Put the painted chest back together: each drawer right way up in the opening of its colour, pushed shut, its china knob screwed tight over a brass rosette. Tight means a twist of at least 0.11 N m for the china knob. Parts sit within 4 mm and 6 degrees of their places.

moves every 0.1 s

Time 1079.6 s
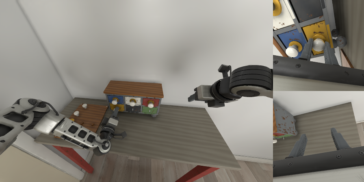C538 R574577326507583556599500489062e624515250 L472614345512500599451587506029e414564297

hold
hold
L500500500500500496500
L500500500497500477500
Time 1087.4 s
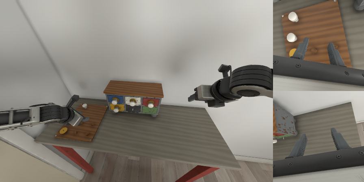C538 R574577326507583556599500489062e624515250 L424618334503584554587524457050e378538259

L468499499476473488500
L469499498476472490500
L470499498477472492500
L471500498478473495500
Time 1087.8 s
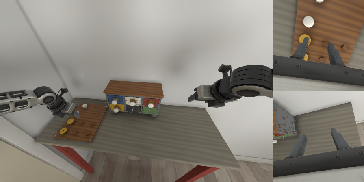C538 R574577326507583556599500489062e624515250 L410617334501597523600500492050e379537262

L474501498480475497500
L481506499486481499500e506498518
L488509499492489501500
L494506500496495501500
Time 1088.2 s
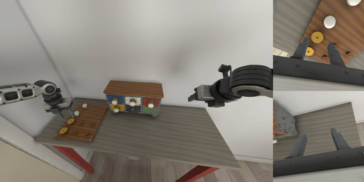C538 R574577326507583556599500489062e624515250 L402619334501600501598499521050e382537269

L498503499
hold
hold
L500506500
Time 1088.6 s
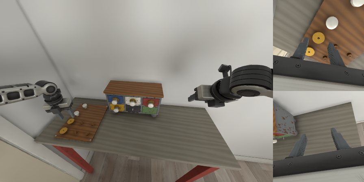C538 R574577326507583556599500489062e624515250 L401620333500600500598500522050e382537270

L500513499
L501519499
L501520499
L500516499
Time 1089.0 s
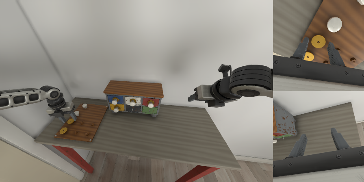C538 R574577326507583556599500489062e624515250 L401628333500600500598500522050e383539272

L500510500
L500505500
L500502500
L500501500
